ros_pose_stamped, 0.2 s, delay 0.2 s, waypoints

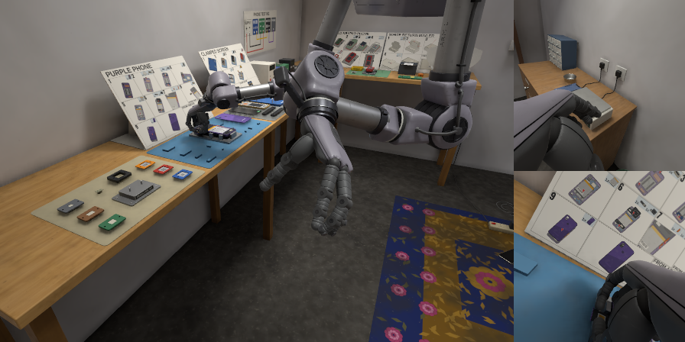R 536 -351 23, 4 3 -100, 70 -72 0, 2, tips 15 34 108, 22 58 109, 5 45 63, -12 42 56, -28 40 51. L 386 430 206, 60 28 -75, 47 -88 5, 96, tips 15 12 123, 26 -105 124, 5 -106 125, -16 -106 122, -40 -102 103. Base. Camera 497 785 457, -14 -87 -48, -99 17 -1
right_pose: {position: {x: 0.5359, y: -0.3511, z: 0.0229}, orientation: {x: -0.927, y: -0.375, z: -0.024, w: 0.009}}
right_gripper: {position: 0.0021}
right_thumb: {thumb_x: 0.0153, thumb_y: 0.0344, thumb_z: 0.1083}
right_index: {index_x: 0.0219, index_y: 0.0583, index_z: 0.1093}
right_middle: {middle_x: 0.0050, middle_y: 0.0446, middle_z: 0.0625}
right_ring: {ring_x: -0.0117, ring_y: 0.0424, ring_z: 0.0560}
right_little: {little_x: -0.0277, little_y: 0.0401, little_z: 0.0513}
left_pose: {position: {x: 0.3857, y: 0.4297, z: 0.2057}, orientation: {x: -0.905, y: -0.236, z: -0.349, w: 0.062}}
left_gripper: {position: 0.0960}
left_thumb: {thumb_x: 0.0150, thumb_y: 0.0120, thumb_z: 0.1231}
left_index: {index_x: 0.0259, index_y: -0.1054, index_z: 0.1244}
left_middle: {middle_x: 0.0050, middle_y: -0.1062, middle_z: 0.1253}
left_ring: {ring_x: -0.0161, ring_y: -0.1064, ring_z: 0.1217}
left_little: {little_x: -0.0397, little_y: -0.1020, little_z: 0.1032}
base: {forward: 0.0000, left: 0.0000, turn_left: 0.000}

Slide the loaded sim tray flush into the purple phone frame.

right_pose: {position: {x: 0.5337, y: -0.3522, z: 0.0230}, orientation: {x: -0.927, y: -0.375, z: -0.024, w: 0.009}}
right_gripper: {position: 0.0000}
right_thumb: {thumb_x: 0.0168, thumb_y: 0.0443, thumb_z: 0.1030}
right_index: {index_x: 0.0209, index_y: 0.0487, index_z: 0.1036}
right_middle: {middle_x: 0.0050, middle_y: 0.0447, middle_z: 0.0626}
right_ring: {ring_x: -0.0116, ring_y: 0.0424, ring_z: 0.0559}
right_little: {little_x: -0.0273, little_y: 0.0393, little_z: 0.0519}
left_thumb: {thumb_x: 0.0150, thumb_y: 0.0119, thumb_z: 0.1231}
base: {forward: 0.0000, left: 0.0002, turn_left: 0.000}
